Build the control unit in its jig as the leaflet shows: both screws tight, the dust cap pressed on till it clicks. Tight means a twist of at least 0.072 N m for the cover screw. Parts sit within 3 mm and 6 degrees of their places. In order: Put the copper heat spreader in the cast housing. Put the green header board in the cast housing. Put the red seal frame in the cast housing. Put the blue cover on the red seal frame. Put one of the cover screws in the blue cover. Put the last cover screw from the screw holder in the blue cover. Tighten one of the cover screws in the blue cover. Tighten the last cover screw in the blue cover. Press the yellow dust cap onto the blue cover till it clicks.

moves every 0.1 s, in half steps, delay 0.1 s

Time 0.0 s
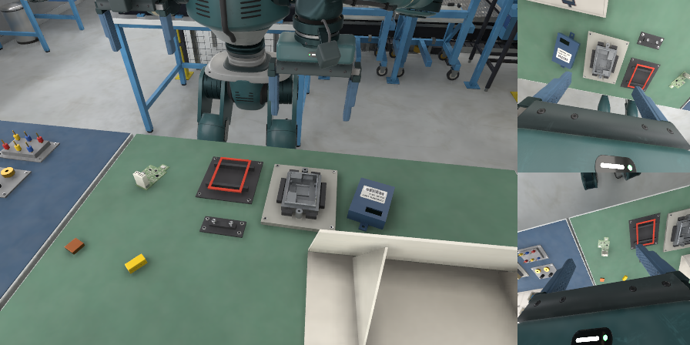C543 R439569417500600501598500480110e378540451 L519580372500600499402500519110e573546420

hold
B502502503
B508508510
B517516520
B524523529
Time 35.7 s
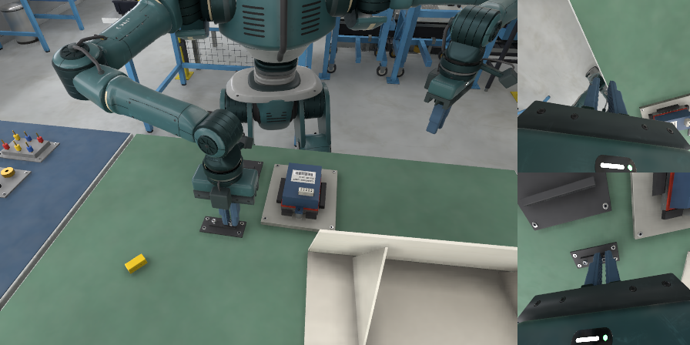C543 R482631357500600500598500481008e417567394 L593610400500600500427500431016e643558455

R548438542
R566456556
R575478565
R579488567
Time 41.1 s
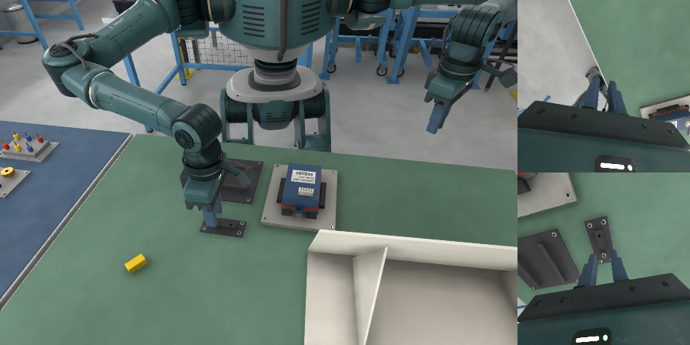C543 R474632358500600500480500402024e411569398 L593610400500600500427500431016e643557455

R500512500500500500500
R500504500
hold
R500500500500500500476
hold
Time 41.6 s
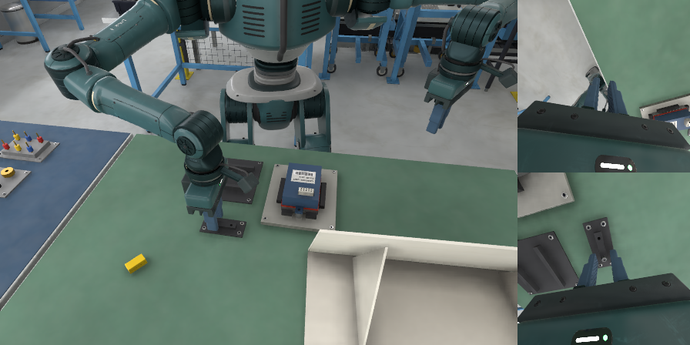C543 R474634358500600500480500402024e411570398 L593610400500600500427500431016e643557455

hold
hold
hold
hold
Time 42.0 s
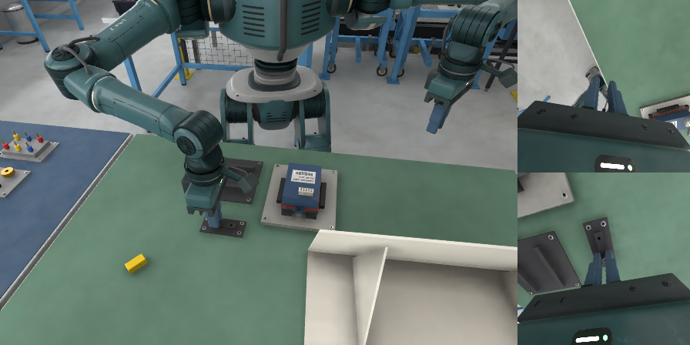C543 R474634358500600500480500402008e411570398 L593610400500600500427500431016e643557455

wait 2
R502476502 L474504497500512500500
R506454501500502500500 L443508495500524500500
R520452500500518500500 L419510494500532500500e478500424
R534460503500536500500e524478482 L403510491500538502500e469498407
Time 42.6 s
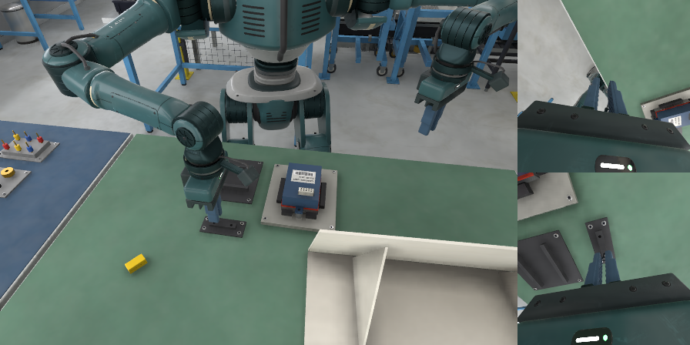C543 R474629358500600500479500402008e411568398 L587611399500600500421500438016e642558450

R548474501500552500500 L397512490500540502500
R557488503500562500500 L395512492500540500500
R559494502500566498500 L395512492500540500500
R559496502500566498500 L395512490500540502500
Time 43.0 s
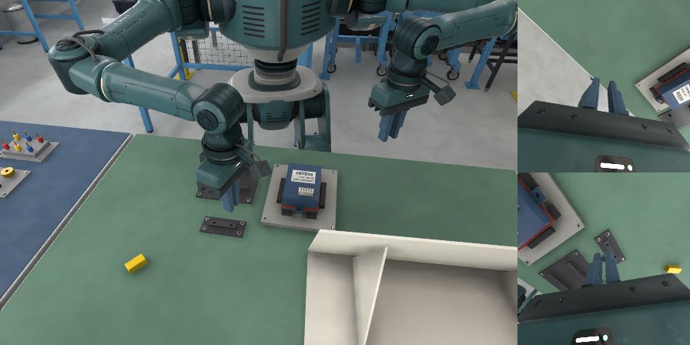C543 R484622358499600500445500417008e418565394 L564614397500600500407500464016e632558428

R559496502500566498500 L395514492500540502500
R560496502500568500500 L397514492500540502500e412506424
R559496502500568500500 L399514492500540500500e409502433
R559498504500566498500 L403514491498538500500e412508444
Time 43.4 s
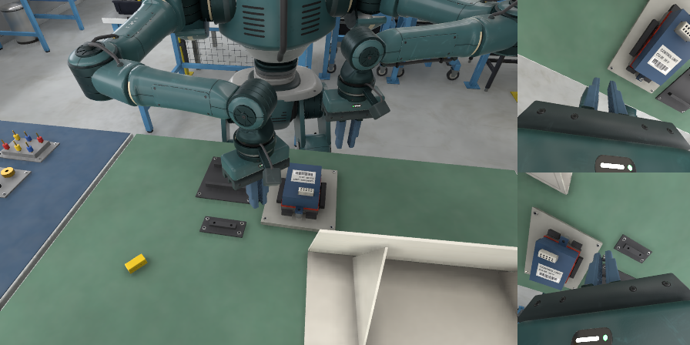C543 R498621359500600500411500455008e429566389 L541617395500600501400500495016e615561408

R559500504500566498500 L421520494498530502500e430514463
R559502502500564500500 L447526497500520502500e454512478
R552510501500552500500 L476518498500512502500
R540518502498534500500
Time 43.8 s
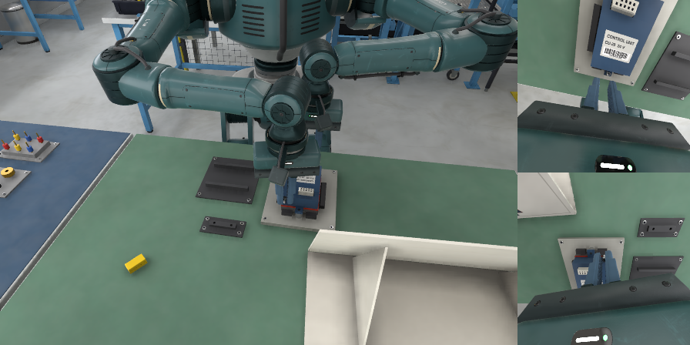C543 R512622360500600500400500508008e443567386 L523622393500600500402500519016e597563398

R522514502498518500500
hold
hold
hold
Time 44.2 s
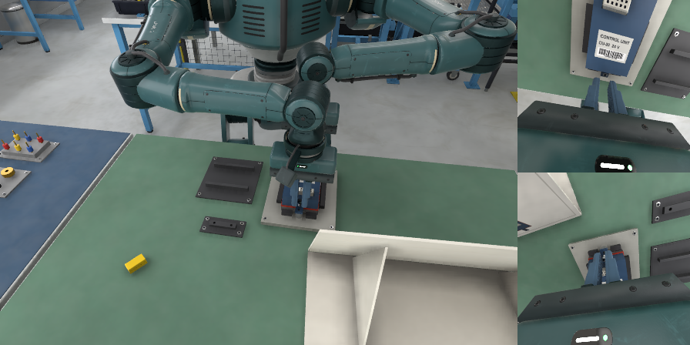C543 R516624360500600500402500520008e446568386 L523622393500600500402500520016e598563398

hold
R500510500
R498518500
R498520500
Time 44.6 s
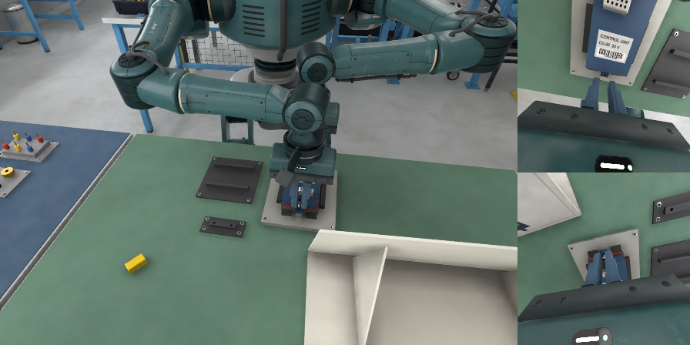C543 R516626360500600500402500520008e445569386 L523622393500600500402500520016e598563398

R500516500
R500514500
R500512500
R500510500
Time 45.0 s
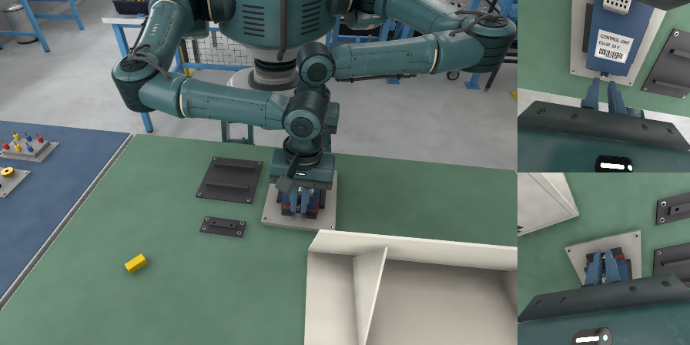C543 R516628360500600499402500520008e445570386 L523622393500600500402500520016e598563398

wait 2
R500496500
R500484500
R500484500
R500492500
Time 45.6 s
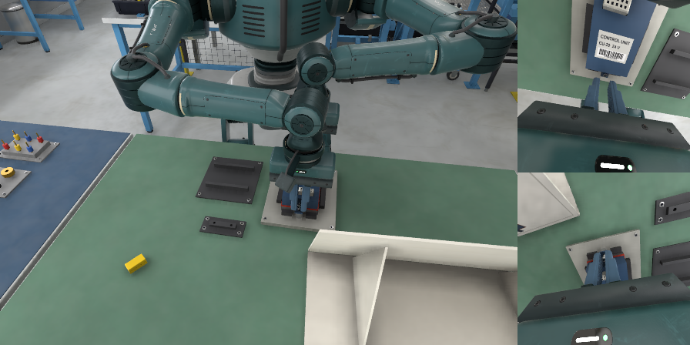C543 R516626360500600500402500520008e445570386 L523622393500600500402500520016e598563398

hold
hold
R500508500
R500514500
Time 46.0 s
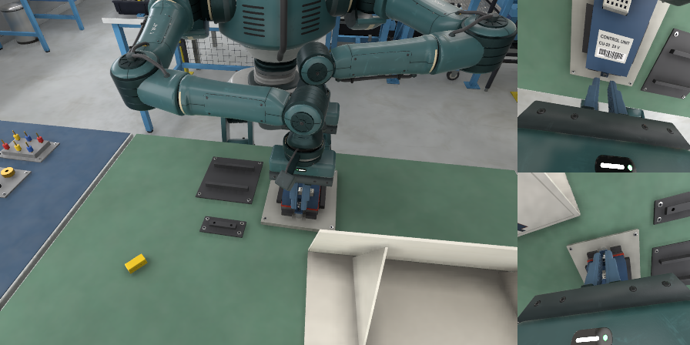C543 R516626360500600500402500520008e445569386 L523622393500600500402500520016e598563398

R500510500
hold
R500500500
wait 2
R500504500
R500506500
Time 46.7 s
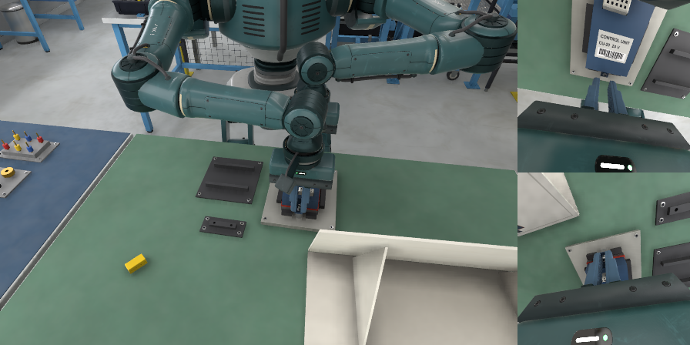C543 R516628360500600500402500520008e445570386 L523622393500600500402500520016e598563398

R500508500
R500508500
R500510500
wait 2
R500508496500486500514 L498516498500486500500
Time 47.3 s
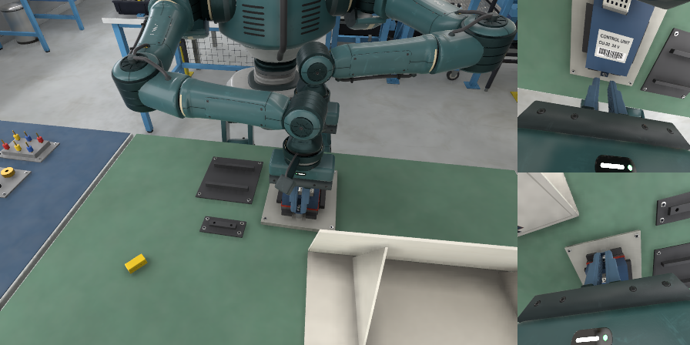C543 R516628360500600499402500520008e446570386 L523622393500600500402500520016e598563398

R501508492502466500508 L498530498500466500500
R503504494502440500500 L496532498500442500500
R506498499500420500500 L494524499500420498500
R504498502498408500500 L494514499500406498500
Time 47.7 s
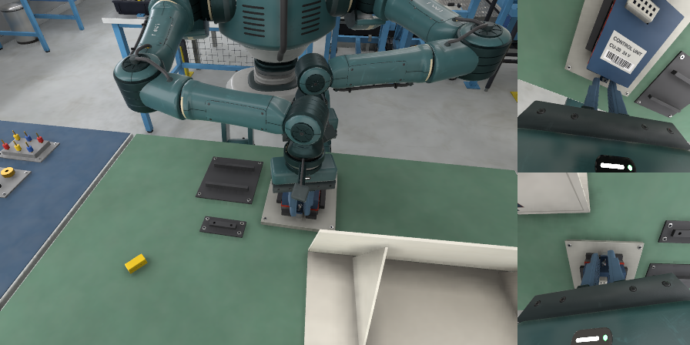C543 R516629359500600501401500486016e446570386 L522627393500600500401500486016e597566399

R504500502498416500484 L496504498500416500484
R500500500500490500500 L500500498498490500500
R496500498500570500500 L506500497498570500500
R492500499500606500500 L508500501500606502500
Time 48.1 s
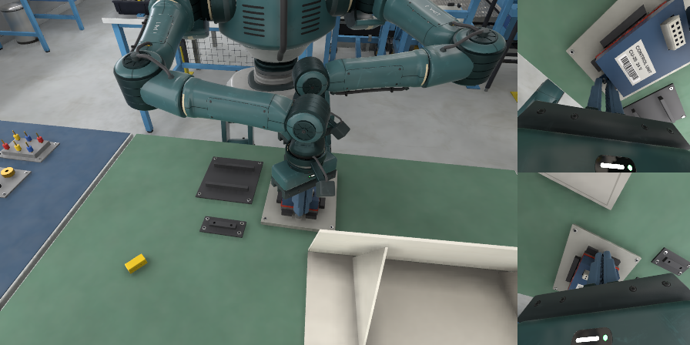C543 R517629359500600499408500460000e447569386 L522628393500600500408500460008e596569398

R492502501500614498500 L508500499500614502500
R492502501500614498500 L508500497500614500500
R492502503502614500500 L506500495500614500500
R495502507502614500500 L505500493500614500500
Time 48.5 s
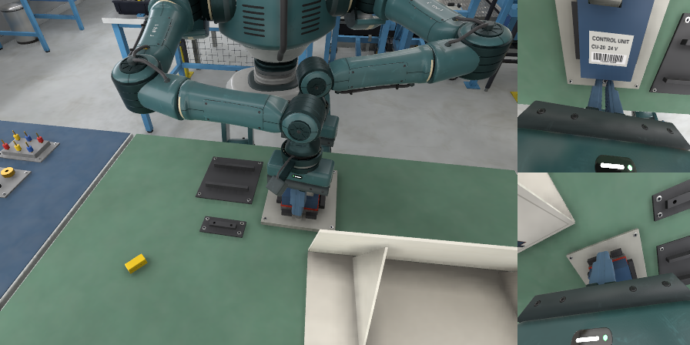C543 R515629359500600500410500543000e445571387 L523628393500600500410500543008e598566399

R497502506500598498514 L503500494500598500514
R502502504500518500513 L500500498498518500505
R506502501502430500500 L496500500498432500500
R510500501502390502500 L494500501500392500500
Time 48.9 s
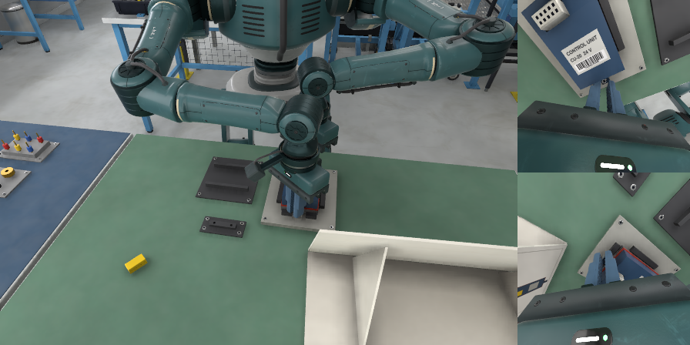C543 R514629359500600499432501573012e444573387 L524629392500600500432500573012e598565399

R508498501500384502500 L492500503500384500500
R508498499500384500500 L492500503500386500500
R508500499502386500500 L492500501500386500500
R508500501500386502500 L492500499500386498500e492506497
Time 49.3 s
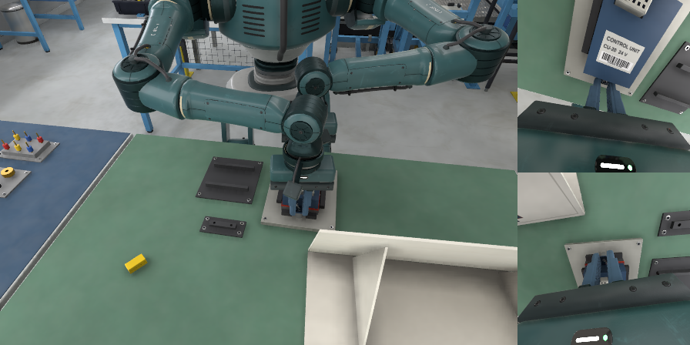C543 R516629359500600500400500494013e446571386 L522628393500600500400500495013e597568399

R506500501500402500487 L494500499500402498487
R500500500500484500500 L500500500500482500500
R496500500500570500500 L506500499500568502500
R494500499500606498500 L508500499500608502500
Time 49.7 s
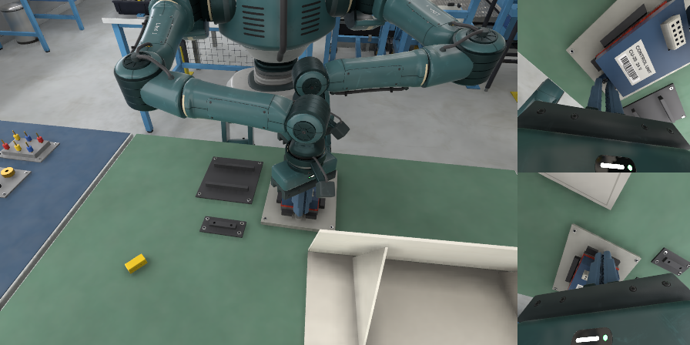C543 R517629359500600499408500460000e447570386 L522628393500600501409500459008e596569398

R492502499500614498500 L508500497498616500500
R490502501500614500500 L508500495498616500500
R492502505502614500500 L507500493500614502500
R495502507502614498500 L507500493500614502500
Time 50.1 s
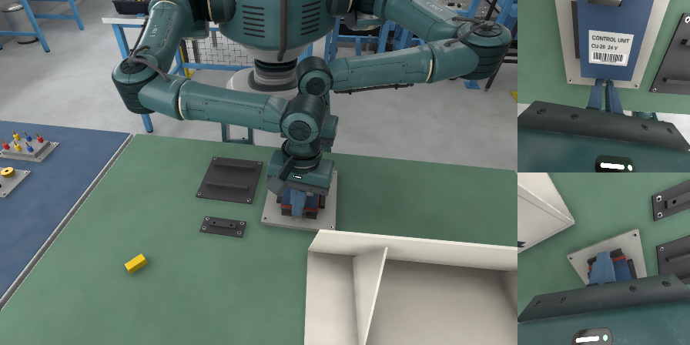C543 R515629359500600500415500553000e445572387 L524628393500600501415500552008e598566399

R497502506500598498514 L505500493498600500514
R502502504500516500513 L500500496498520500505
R506502503502430502500 L496500500498432500500
R509500505502392502500 L494500501500394500500
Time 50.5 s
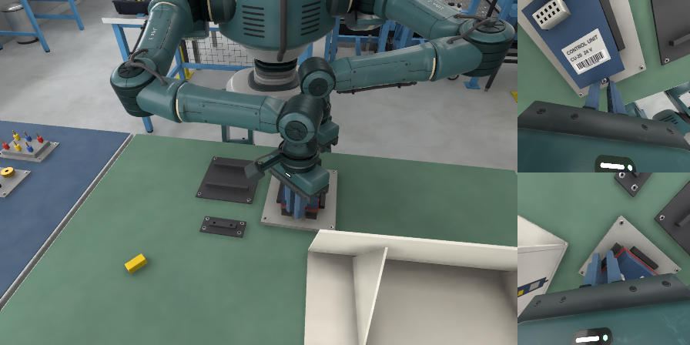C543 R515629359500600499425501566012e445572387 L524629392500600500424500565013e598565399

R508498503502384502500 L492500505500388500500
R510498501502382502500 L492500503500386500500
R510500499502384500500 L492500501500386500500e494506499
R508500499500386500500 L492500499500386498500
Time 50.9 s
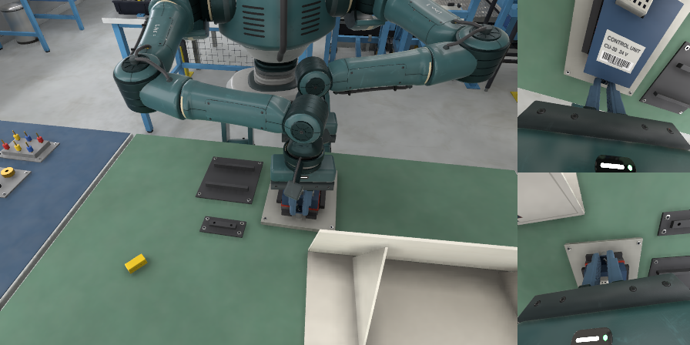C543 R517629359500600500401500484013e447570386 L522628393500600500401500484013e597568399

R504500502500402500487 L494500499500402498487
R500500500500484500500 L500500500500482500500
R496500500500568500500 L506500499500568502500
R492500499500606498500 L508500499500608502500
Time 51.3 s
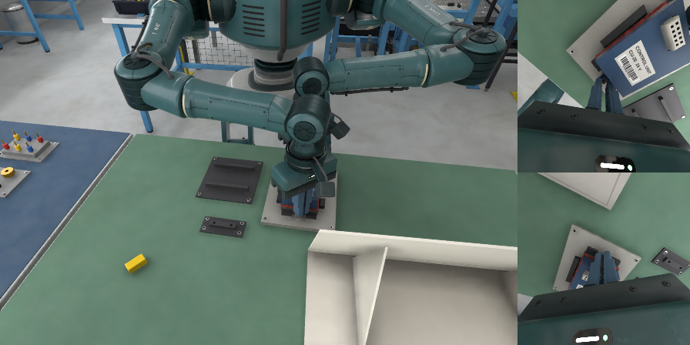C543 R517629359500600500408500460000e447569386 L522628393500600500409500459008e596569398

R492502499500614498500 L508500497498616500500
R492502501500614500500 L508500495498614500500
R492502505502610500500 L508500495500612502500
R494502505502592500500 L505500493500594500500
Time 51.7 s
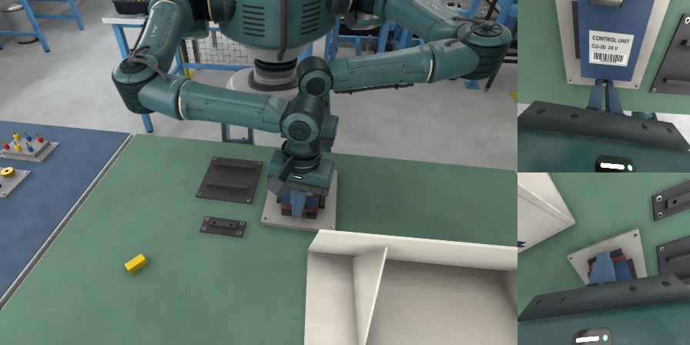C543 R515629359500600500410500543000e445571387 L523628393500600500410500543008e597566399

R498502504500570500500 L504500496500570500500
R500502504500538500500 L502500496498540500500
hold
hold
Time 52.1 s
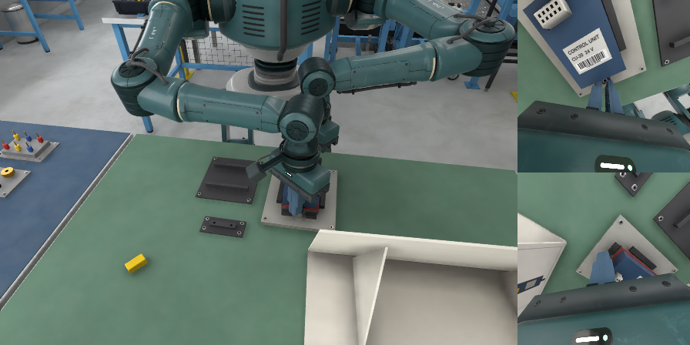C543 R514629360500600500436500577000e444573387 L524628392500600500436500577008e598565399

R504502502500474500514 L498500498500474500514
R506504499502444500513 L496500500500444500505
R506502501502414500500 L494500503498416500500
R506500503502394500500 L494500503498396500500
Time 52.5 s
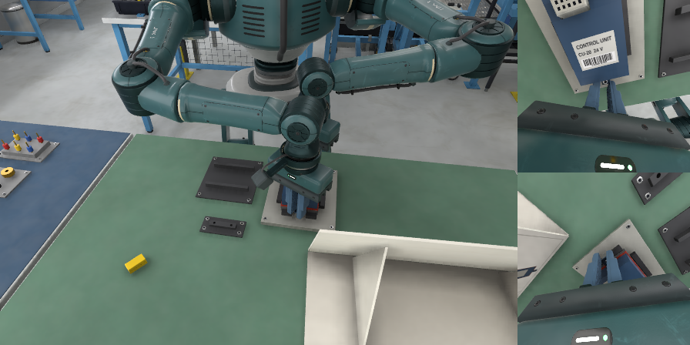C543 R515630359500600500412500548013e445572387 L523628392500600500412500547013e598566399

R508500501500386500500 L492500503500388500500
R510500499500384500500 L492502501500386500500
R508500499500384502500 L492500499500386500500e494508499
R506500501500402502487 L494500499500400500487e494506499
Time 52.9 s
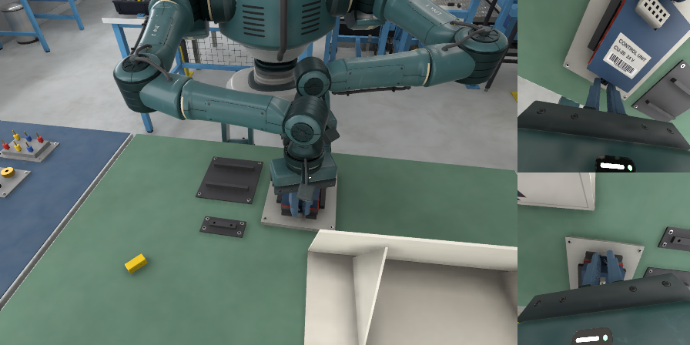C543 R517630359500600500407500463013e447570386 L522629393500600500407500463013e596569399

R500498500500484500500 L500500500500482500500
R496500500500568498500 L506500499500568500500
R492500497500606498500 L508500499500606500500
R492502501500614500500 L508500497500614500500
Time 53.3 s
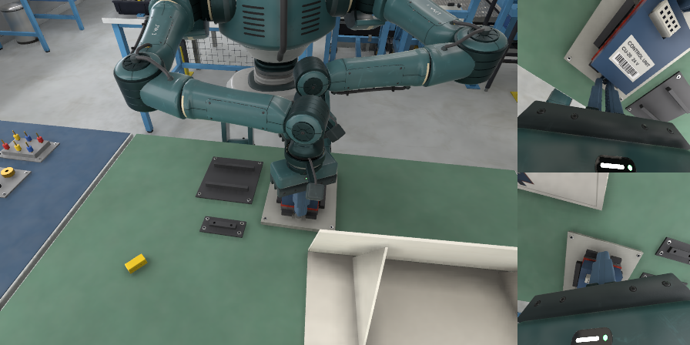C543 R516629359500600500400500490000e446570386 L522629393500600500401500490008e597568399

R492502503500614500500 L508500495500616502500
R492502505502614498500 L506500495500616502500
R495502507502614498500 L505500493498616500500
R497502508500598500514 L503500494498600500514
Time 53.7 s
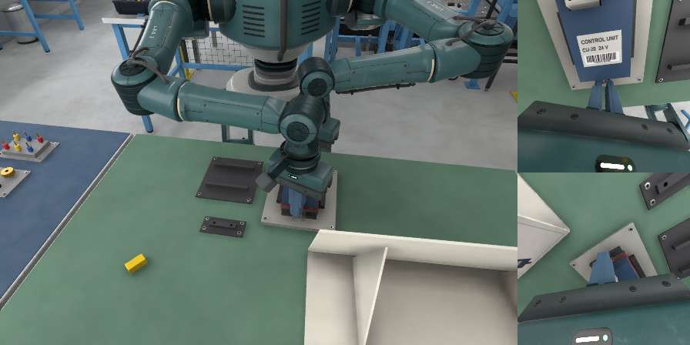C543 R515629359500600500422500562000e445572387 L524629393500600501421500562008e598566399

R500502504500516500513 L500500496498518500505
R506502499502430500500 L496500500500432500500
R508502501502392502500 L494500501500394500500
R506498497500386502500 L492500503498386500500
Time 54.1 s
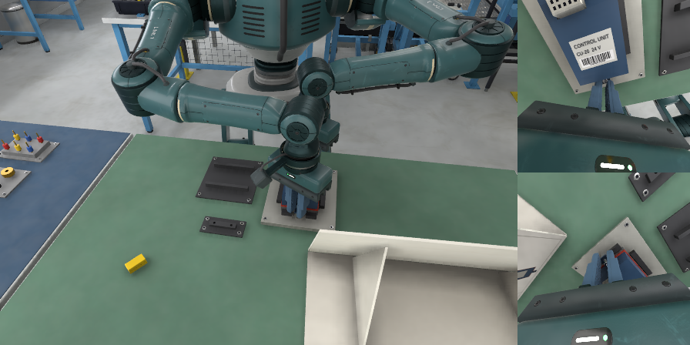C543 R515630360500600500418500557013e445573387 L524629393500600501418500557008e598565399

R508500497500386500500 L492500501498386500500
R508500499500386500500 L492500501500386500500e494508499
R508500501500386502500 L494500499500386500500e494506499
R506500501500402502487 L494500499500402500487
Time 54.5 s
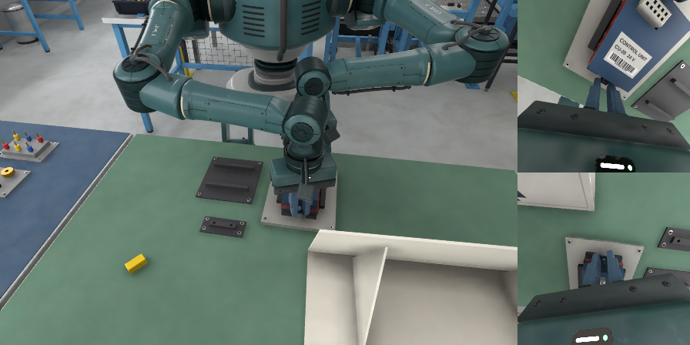C543 R517630359500600500404500473013e446571386 L522628393500600500404500473013e597568399

R500500500500482500500 L498500500500482500500
R494500499500568498500 L504500502500568500500
R492500499500608498500 L508500501500608500500
R492500499500614500500 L508500501500614500500
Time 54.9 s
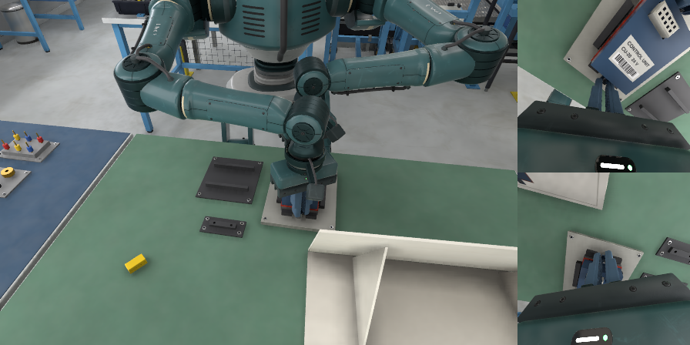C543 R517630359500600500402500479008e447570386 L522628393500600500402500480008e596568398

R492500501500614500500 L508500499500614500500
R492500503500614500500 L508500497500614500500
R492500505500614500500 L506500495500614500500
R494500505500598498514 L504500496500598500514
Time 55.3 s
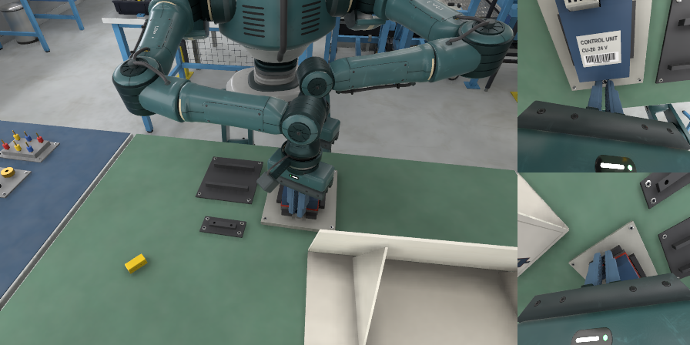C543 R515630360500600500421500562008e445572387 L524629392500600500422500562008e598565399

R498500500500518500505 L500500500500518500505
R502500498500432500500 L496500502500432500500
R506500497500392500500 L494500503500392500500
R508500495500386502500 L492500505500386500500
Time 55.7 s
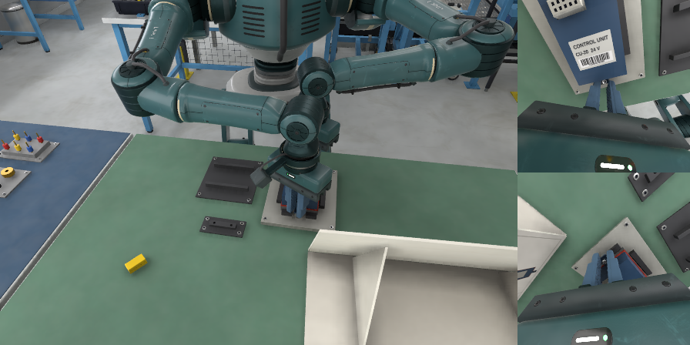C543 R515630360500600500418500557013e444573387 L524629392500600500418500557013e598565399

R510498497500386502500 L492500503500386500500
R508498501500386500500 L492500501500386500500e494508499
R506500501500386500500 L494500499500386500500e494506499
R506500501500402500487 L494500497500402500487
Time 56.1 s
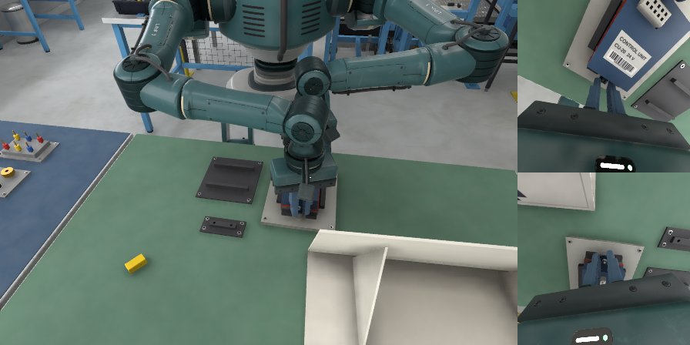C543 R517630359500600500404500473013e446570386 L522628393500600500404500473013e597568399

R502500500500482500500 L500500498500482500500
R496500500500568500500 L506500499500568500500
R492500499500608500500 L508500499500608500500
R492500499500614500500 L508500497500616500500
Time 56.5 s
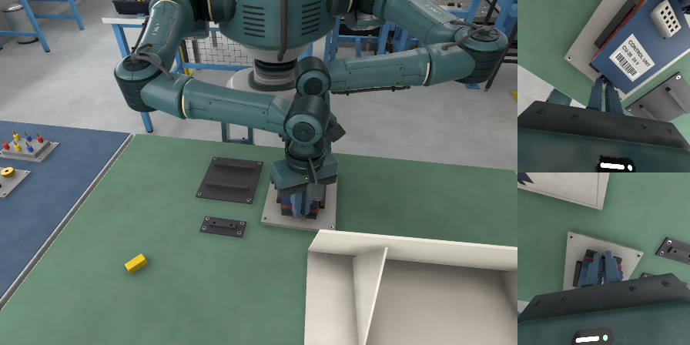C543 R516630359500600500400500491008e446571386 L522628393500600500401500489008e597567398

R492500501500614498500 L508500495500616502500
R492500503500610498500 L508500495500614502500
R494500505500592500500 L505500493498596500500
R496500504500570500500 L504500496498570500500
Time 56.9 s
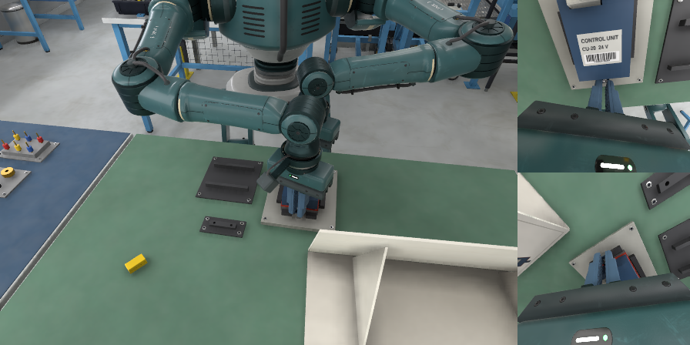C543 R515630359500600500419500559008e445572387 L524629393500600501419500559008e598566399

R498500502500538500500 L502500496498538500500
L500500498500514500500
hold
hold
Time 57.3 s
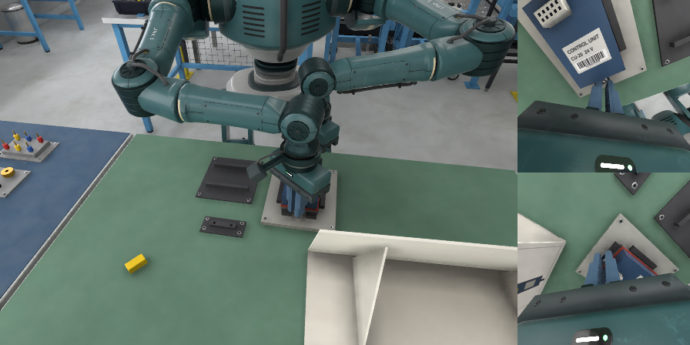C543 R515630360500600500436500577008e445573387 L524629392500600500436500577008e598565399

R500500500500474500514 L498500500498474500514
R502500498500444500505 L496500500498444500505
R504500498502418500500 L494500503500416500500
R508500495500396500500 L494500501500396500500
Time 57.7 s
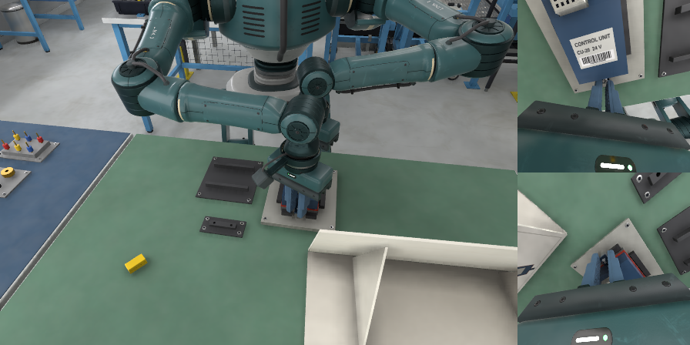C543 R515630360500600500417500556013e445573387 L524629393500600500417500556008e598565399

R508500497500386500500 L492500501500386500500
R508500499500386502500 L492500499500384500500
R508500501500386502500 L492502499500384500500e494508499
R506500501500402500487 L494500497500402500487
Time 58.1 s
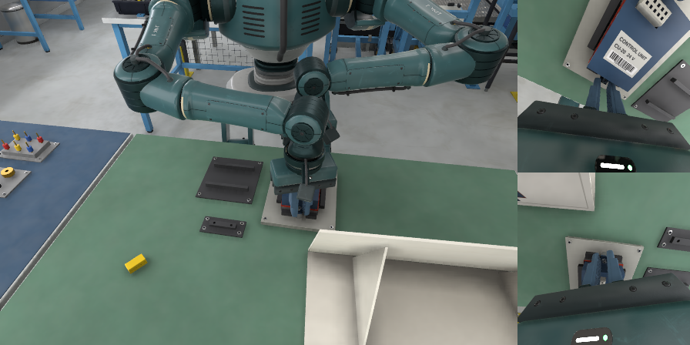C543 R517630359500600500404500473013e446571386 L522629393500600500404500473013e597568399

R500500500500482500500 L500500500500484500500
R494500499500568500500 L504500502500568500500
R492500499500608498500 L508500501500606500500
R492500499500614500500 L508500501500614500500
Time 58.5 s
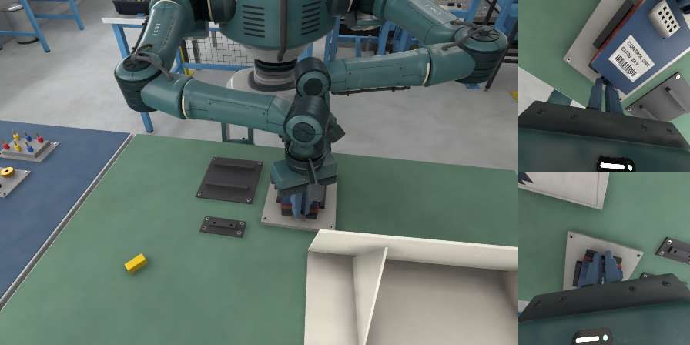C543 R516630359500600500400500491008e446571386 L522629393500600500400500491008e597567398

R492500501500614500500 L508500499500614500500
R492500503500614500500 L508500497500614500500
R492500505500614500500 L506500495500614500500
R494500505500598500515 L506500495500598500515
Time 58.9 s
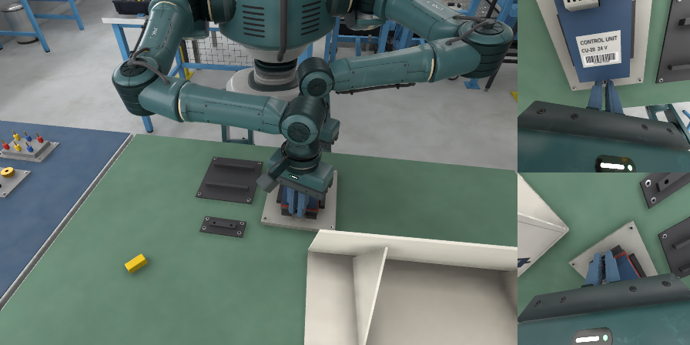C543 R515630360500600500422500562008e445572387 L524629392500600500422500562008e598565399

R498500500500516500505 L500500500500516500505
R502500496500430500500 L496500502500430500500
R506500497500392502500 L492500503500394500500
R508500497500386502500 L492500505500386500500
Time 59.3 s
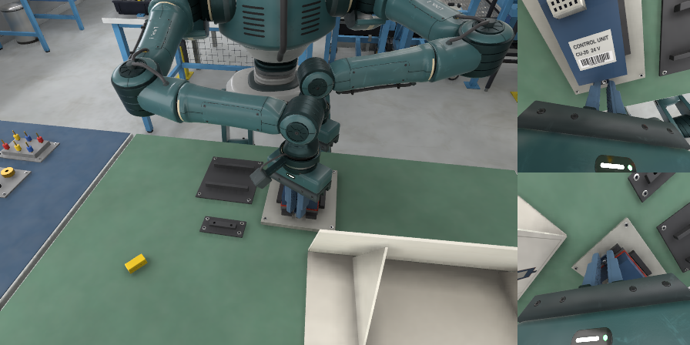C543 R515630359500600500418500557013e444573387 L524629392500600500418500557013e598565399

R510500497500386500500 L492500503500386500500
R508500499500386500500 L492500501500386500500e494506499
R508500501500386500500 L494500499500386500500
R506500503500402500487 L494500497500402500487
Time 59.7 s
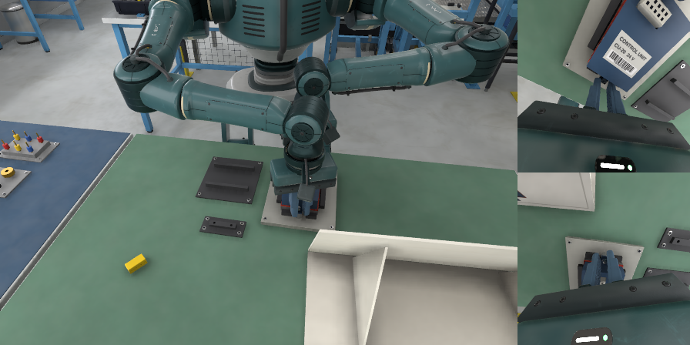C543 R517630359500600500407500463013e447570386 L522629393500600500407500463013e596568398

R500500500500484500500 L500500498500484500500
R494500499500570500500 L506500499500570500500
R492500499500606500500 L508500499500608500500
R492500499500614500500 L508500499498614500500
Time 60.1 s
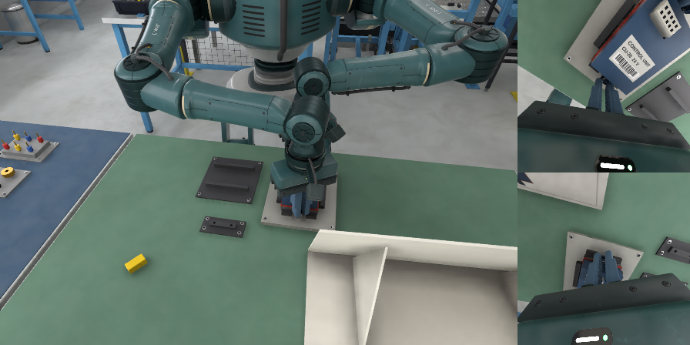C543 R517630359500600500402500480007e447570386 L522629393500600501402500479008e596568398

R492500501500614498500 L508500497498616502500
R492500503500614498500 L508500495500616500500
R492500505500614500500 L505500493500614500500
R494500505500598500514e494502501 L503500494500598500514
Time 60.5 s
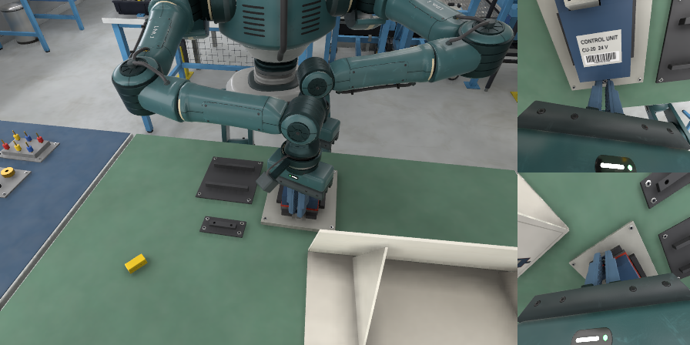C543 R515630360500600500422500562007e445572387 L524629393500600500421500562008e598565399

R498500500500518500505 L500500498500518500505
R504500498500430500500 L496500502500432500500
R506500497500392500500 L494500503500392500500
R508500495500386502500 L492500505500386500500
